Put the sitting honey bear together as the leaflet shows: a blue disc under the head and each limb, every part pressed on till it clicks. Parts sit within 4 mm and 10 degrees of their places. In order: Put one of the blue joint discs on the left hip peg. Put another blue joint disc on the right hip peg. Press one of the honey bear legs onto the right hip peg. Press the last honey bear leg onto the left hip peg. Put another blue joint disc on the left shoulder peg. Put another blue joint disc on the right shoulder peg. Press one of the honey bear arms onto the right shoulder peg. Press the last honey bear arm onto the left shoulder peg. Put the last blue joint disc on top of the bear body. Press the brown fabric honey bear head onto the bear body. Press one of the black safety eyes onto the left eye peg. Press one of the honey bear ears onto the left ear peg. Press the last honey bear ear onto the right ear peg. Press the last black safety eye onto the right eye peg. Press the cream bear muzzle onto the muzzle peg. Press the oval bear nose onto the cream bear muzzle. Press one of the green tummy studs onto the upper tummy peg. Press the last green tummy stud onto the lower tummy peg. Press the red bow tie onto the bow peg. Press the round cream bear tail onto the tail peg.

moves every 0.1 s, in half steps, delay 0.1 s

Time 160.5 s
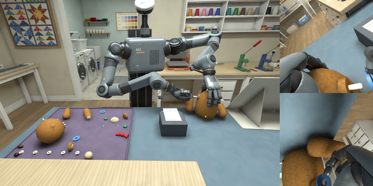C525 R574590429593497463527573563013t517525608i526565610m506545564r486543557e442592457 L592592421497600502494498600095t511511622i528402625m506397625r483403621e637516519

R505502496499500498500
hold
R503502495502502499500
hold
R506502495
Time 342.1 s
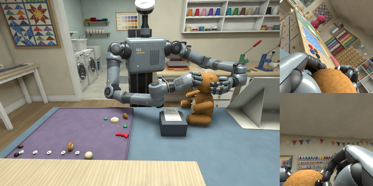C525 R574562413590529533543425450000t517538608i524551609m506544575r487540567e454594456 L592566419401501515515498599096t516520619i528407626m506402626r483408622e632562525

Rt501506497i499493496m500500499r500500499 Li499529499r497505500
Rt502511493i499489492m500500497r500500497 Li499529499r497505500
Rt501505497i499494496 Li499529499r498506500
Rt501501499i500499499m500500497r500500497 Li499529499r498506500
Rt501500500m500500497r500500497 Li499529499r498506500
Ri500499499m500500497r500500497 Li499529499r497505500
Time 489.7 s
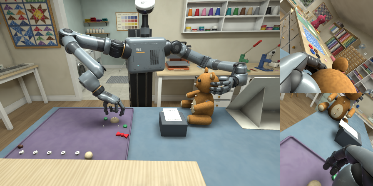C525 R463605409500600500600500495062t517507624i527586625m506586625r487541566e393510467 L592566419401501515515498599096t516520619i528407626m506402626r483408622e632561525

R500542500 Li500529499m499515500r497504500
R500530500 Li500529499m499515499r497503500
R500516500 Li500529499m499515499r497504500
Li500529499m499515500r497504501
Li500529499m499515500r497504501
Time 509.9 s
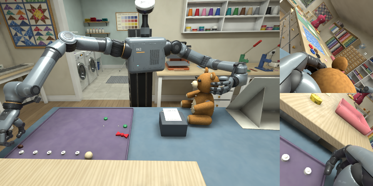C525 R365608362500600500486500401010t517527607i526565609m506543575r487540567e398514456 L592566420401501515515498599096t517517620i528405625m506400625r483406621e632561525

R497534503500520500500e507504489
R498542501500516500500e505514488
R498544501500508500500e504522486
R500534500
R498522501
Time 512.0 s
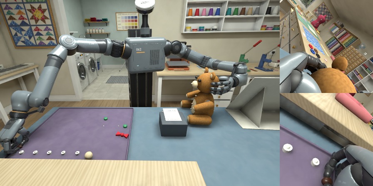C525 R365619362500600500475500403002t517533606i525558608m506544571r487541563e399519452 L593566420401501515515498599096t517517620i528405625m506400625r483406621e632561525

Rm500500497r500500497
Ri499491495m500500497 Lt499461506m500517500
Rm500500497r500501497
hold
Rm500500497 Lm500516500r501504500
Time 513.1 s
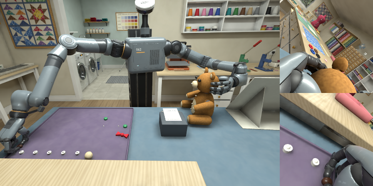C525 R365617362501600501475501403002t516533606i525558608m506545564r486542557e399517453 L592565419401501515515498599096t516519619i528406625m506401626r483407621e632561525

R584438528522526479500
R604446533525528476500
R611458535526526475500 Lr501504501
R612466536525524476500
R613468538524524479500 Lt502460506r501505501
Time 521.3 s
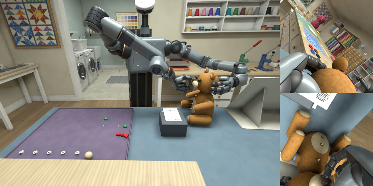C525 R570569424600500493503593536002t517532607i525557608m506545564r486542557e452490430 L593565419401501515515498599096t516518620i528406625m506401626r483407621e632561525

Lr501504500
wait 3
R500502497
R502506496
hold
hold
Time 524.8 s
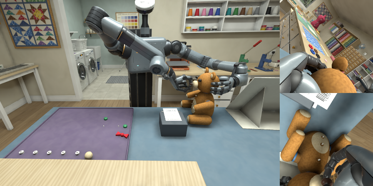C525 R570569424600500493503593536002t517532607i525557608m506545564r486542557e452490429 L593565419401501515515498599096t516518620i528406625m506401626r483407621e632561524

R502500499
R499502498
R500502500
R503502500
R506502500
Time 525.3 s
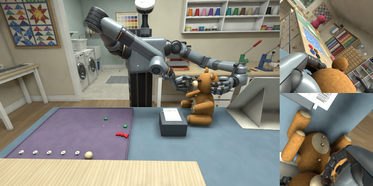C525 R570569424600500493503593536002t517532607i525557608m506545564r486542557e452490429 L593566419401501515515498599096t517518620i528406625m506401625r483407621e632561525

hold
R504500499
R503500500
R501502504
hold
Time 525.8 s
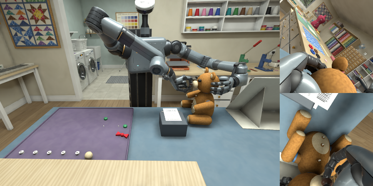C525 R570569424600500493503593536002t517532607i525557608m506545564r486542557e452490429 L593566419401501515515498599096t517518620i528406625m506401625r483407621e632561525

L500500500t501462506r501503501
R498498504
R501498504 Lr501505501
R504500502 Lr501507500
R504502499
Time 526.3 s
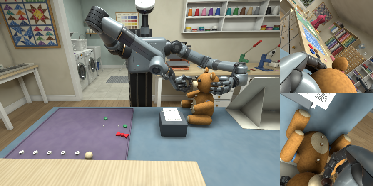C525 R570569425600500493503593536002t517532607i525557608m506545564r486542557e452490430 L593566420401501515515498599096t517518620i528406625m506401625r483407622e632561524

R504500499
R506500500
R506500500
R507500499
hold
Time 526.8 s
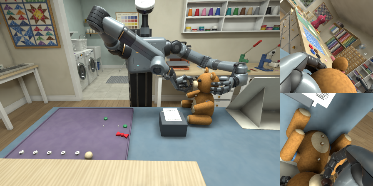C525 R571569425600500493503593536003t517532607i525557608m506545564r486542557e453489430 L593566419401501515514498599096t517518620i528406625m506401625r483407621e632561525

R506500500500500503500
R506500500 Lt500462506m500515500r501505500
R508500501
hold
R507498499
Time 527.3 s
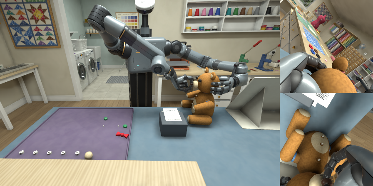C525 R572569425600501493501593536003t517532607i525557608m506545564r486542557e455489430 L593566419401501515515498599096t517518620i528406625m506401625r483407621e632561524

hold
R507498499500500500500
hold
R506498500
hold
R500500500500500500500 L500500500
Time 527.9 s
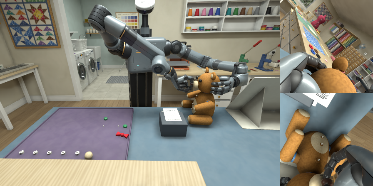C525 R572569424600502492501593536003t517532607i525557608m506545564r486542557e455488430 L593566419401501515515498599096t516518620i528406625m506401625r483407621e632561524

hold
hold
hold
hold
Rt502508498i499492496
Rt502506499i499494497
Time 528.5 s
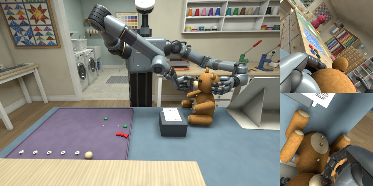C525 R572569424600502492501593536003t517532607i525557608m506545564r486542557e455488430 L593566419401501515515498599096t516518620i528406625m506400625r483407621e632561524

Rt502504499i500496497
Rt502503499i500497498
hold
Rt501502499i500498499m500500501
Rr500500501
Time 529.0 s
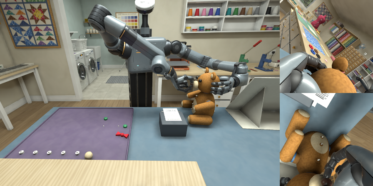C525 R572569424600502492501593536004t517530607i525557608m506545564r486542557e455488430 L593566419401501515515498599096t516518620i528406625m506400625r483407621e632561524

Rt501502500m500500502r500500502
Ri500499500
Rt500501500m500499500r500500499
Rt500499500i500501500m500500499
Ri500501500 Lt501463506
Rt500498500i500502500
Rt500497500i500503500
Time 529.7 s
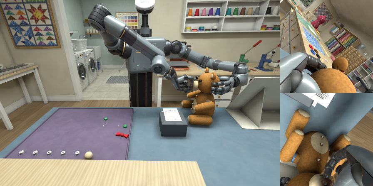C525 R572569424600502492501593536005t517529608i525558608m506544565r486542557e455488430 L593566419401501515515498599096t516518620i528406625m506401625r483407621e632561524

Rt500495500i501507500m500500501r500499502
Rt500497500m500499505r500499505
Rt500499500m500499507r500498506
Rt500501500i500502501m500499507r500499506
Rm500500505r500499505
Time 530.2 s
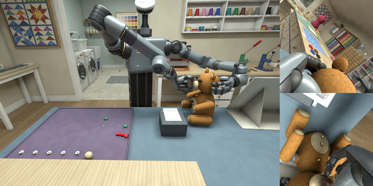C525 R572569424600502492501593536013t517525607i526565608m506543569r487541561e455488430 L593566419401501515515498599096t516518620i528406625m506401625r483407621e632561524

hold
R497500500m500501502r500500502
R486500502
R473500502
R470498502
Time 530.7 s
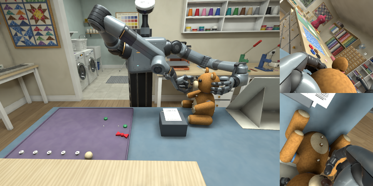C525 R571570425600502492501593536013t517526607i526566609m506544575r487540566e454488430 L593566419401501515515498599096t516518620i528406625m506401625r483407621e632561524

R472500501
R483500501
hold
hold
hold
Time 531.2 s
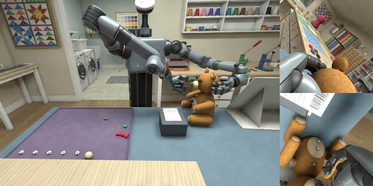C525 R565569425600502492501593536013t517526607i526566609m506544575r487540566e448488431 L593566419401501515515498599096t516518620i528406625m506401625r483407621e632561524

R498502504497502497500
R496502508495502494500t500502499i500498499m500500499r500500499
R502500506t500502500i500499500m500499500r500500501
R511500501t500502500i500498500m500500499r500500499
R516500500i500499500m500500498r500500498
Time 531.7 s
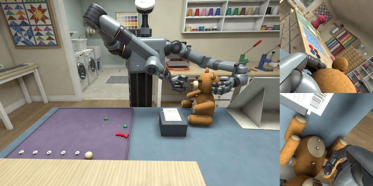C525 R565569426600499492504594534011t517527607i526565609m506544574r487540566e450487431 L593566419401501515515498599096t516518620i528406625m506400625r483407621e632561524

R517500499t500500501i500501500m500500501r500500501
R516498500i500501500r500500501
R514498498t500499500 Lt502464506i497530499
R512498498
R509500498
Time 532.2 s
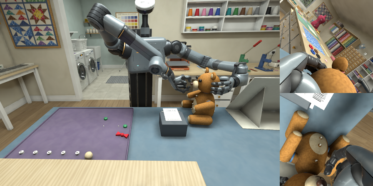C525 R570569426600499492504594534010t517528608i526565609m506544575r487540567e454487431 L593566419401501515515498599096t516518620i528406625m506400625r483407621e632561524

R507500499
R507500502
hold
hold
R499500498
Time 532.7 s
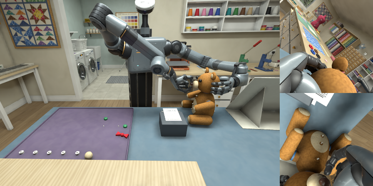C525 R572569426600499492504594534011t517527608i526565609m506544575r487540567e456487431 L593566419401501515515498599096t517518620i528406625m506401625r483407621e632561524

hold
Rt500503500i500497500
Rt500505500i500495500
hold
Rt500498500i499495500
Ri499495500
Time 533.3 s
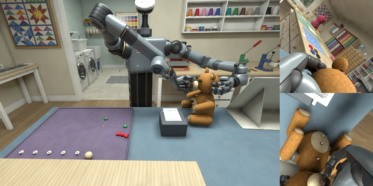C525 R572569425600499491504594534005t517530608i525561609m506544575r487540567e456487431 L593566419401501515515498599096t517518620i528406625m506401625r483407621e632561524

Ri499495500
Ri499495500
Ri500499500
Rt501505499i500497498m500500499r500500499
Rt501509497i499494495m500500497r500500497
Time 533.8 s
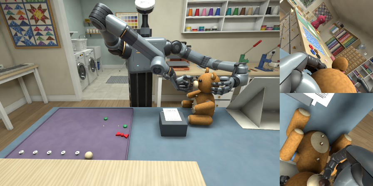C525 R572569425600499492504594534006t517527608i525556609m506544575r487540567e456487431 L593566419401501515515498599096t517518620i528406625m506401625r483407621e632561524

Rt501512496i499491494
Rt501510496m500500497r500500497
Rt502510496i499490494m500500497r500500497
Rm500500497r500500497
Rm500500497r500500497
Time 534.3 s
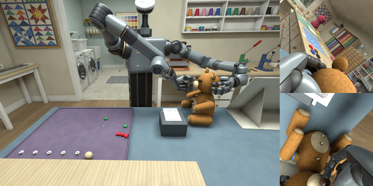C525 R572569425600499492504594534002t516531607i525555608m506544571r487540562e456487431 L593566419401501515515498599096t517518620i528406625m506401625r483407621e632561524

Rt503509497i499489494m500500497r500500497
hold
Rm500500497r500501498
hold
Rm500500497r500501499
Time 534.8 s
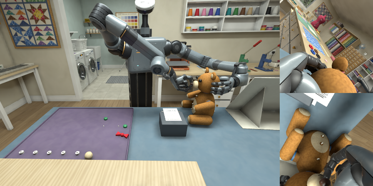C525 R572569425600499492504594534002t516531607i525555609m506544566r487541558e456487431 L593566419401501515515498599096t517518620i528406625m506401625r483407621e632561524

Lt500464506r501505501
Rm500501498r500501499
R500500500497500500500
R500500500494500500500 Lr501507500
R500500500493500501500
R500500500493500501500
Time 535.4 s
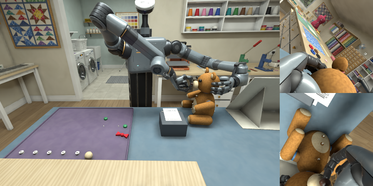C525 R572569425600499492504595532003t516531607i525555609m506545563r487542557e457486431 L593566419401501515515498599096t516518620i528406625m506401625r483407622e632561524

R500500500493500501500
R500500500493500501500
R500500500493500501500
hold
R498500501496502501500
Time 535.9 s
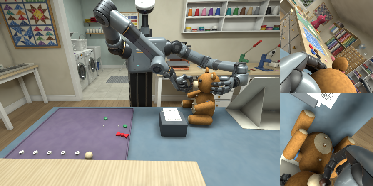C525 R572570425600499492503597525003t516531607i525555609m506545563r487542557e461482434 L593566419401501515515498599096t517518620i528406625m506401625r483407622e632561524

R498500501494502500500
R500500500
hold
hold
hold
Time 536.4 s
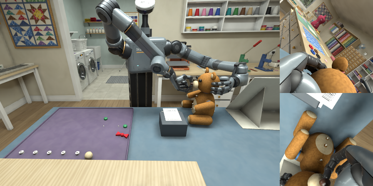C525 R572570425600499491503597522003t516531607i525555609m506545563r487542557e464480436 L593566419401501515515498599096t516518620i528406625m506401625r483407622e632561524

Rt503507498i499492495r500501499
Rt503505498i499493496
Rt503504499i499494497
Rt503503499i500495497
Ri500496498m500500501r500500501
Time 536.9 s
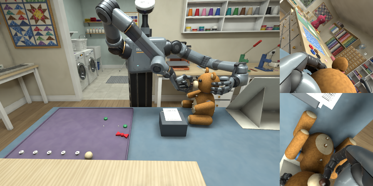C525 R572570425600499491503597522003t517530608i525555609m506545563r486543556e464480436 L593566419401501515515498599096t516518620i528406625m506401625r483407622e632561524

Rt502503499r500499502
Rt501502499m500500502
Ri500496498m500499503r500499502
Ri500497499m500500502
Rt500501500i500499500m500500499r500501500
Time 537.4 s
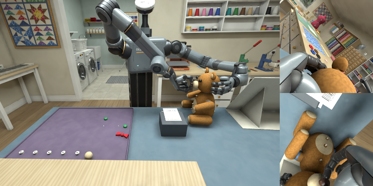C525 R572570425600499491503597522004t518530608i525556609m506544566r487542558e464480436 L593566419401501514514498599096t516518620i528406625m506401625r483407622e632561524

Rt500499500i500501500r500501499
hold
Rt500498500i500502500
Rt500497500i500502500
Rt501494501i501508500m500500501r500499501
Rt500495499i501509499m500499505r500498504
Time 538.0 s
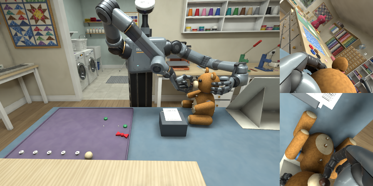C525 R572570425600499491503597522008t517527608i525558610m506544565r486543558e464480436 L593566419401501514514498599096t516518620i528406625m506401625r483407622e632561524

Rt500499499m500500506r500499505
Rt499503500i500503500m500500506r500499506
Rt500503500m500500505r500499505
Rm500500504
R498498501r500500502
